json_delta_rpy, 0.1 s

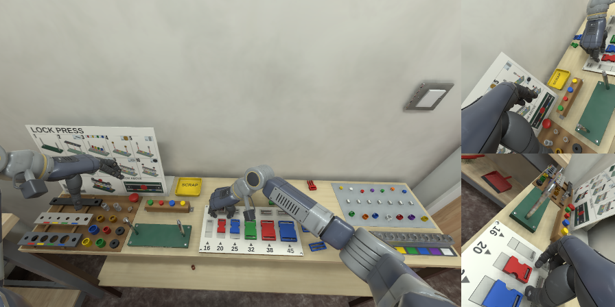R 461 53 832, 0 0 -100, 0 100 0, 21, tips 15 22 125, 15 70 125, 7 45 63, -10 43 56, -22 41 51. L 408 367 1044, 0 0 -100, -87 50 0, 96, tips 15 12 123, 21 -106 124, 4 -106 125, -13 -107 122, -28 -104 102. Base. Camera 115 6 1482, 71 3 -70, 5 -100 0

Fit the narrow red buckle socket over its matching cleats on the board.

{"right": {"position": {"x": 3.6, "y": -6.4, "z": 7.3}, "middle": {"middle_x": 0.0, "middle_y": -0.5, "middle_z": 2.5}, "ring": {"ring_x": 0.1, "ring_y": -1.1, "ring_z": 2.1}, "little": {"little_x": -0.5, "little_y": -0.6, "little_z": 1.4}}}
